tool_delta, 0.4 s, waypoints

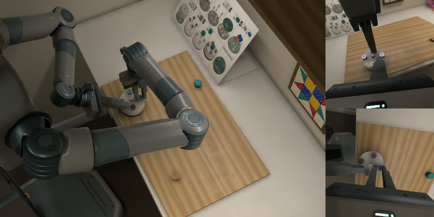R -122 1461 936, 0 100 0, 90 0 43, 19. L -182 1461 896, 77 61 19, 24 0 -97, 0. Base. Camera 1534, -2 86 52, 100 2 0

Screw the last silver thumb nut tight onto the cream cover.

R500500500499500611494 L497501502501499500500 B500500500
